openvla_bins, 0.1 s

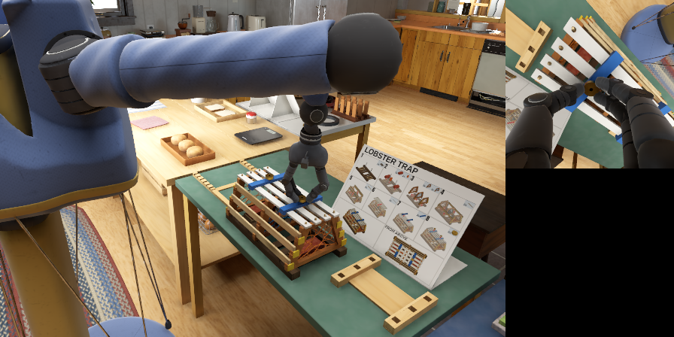R 152 80 1164, -5 89 46, -94 -19 27, 16, tips 0 -21 176, 15 19 177, -15 18 177. Camera 1575, 1 -89 -45

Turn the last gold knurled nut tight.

128 128 128 128 161 145 2 128 128 128 128 128 128 128 128 128
